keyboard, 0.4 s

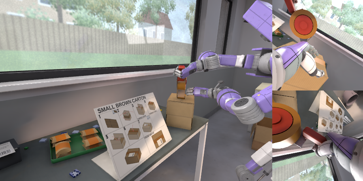R 228 73 938, -75 -18 63, -54 72 -44, 0, tips 36 65 102, 20 38 69, 5 37 67, -9 35 62. L 428 249 1091, -8 36 93, 98 18 2, 60, tips 15 -9 124, 21 -84 125, 4 -84 125, -12 -85 121. Base. Camera 477, 0 22 98, 100 -2 0

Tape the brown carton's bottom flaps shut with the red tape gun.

R> a16 f11 s47 i4 l1 thumb -1 0 0 L> a20 f8 w9
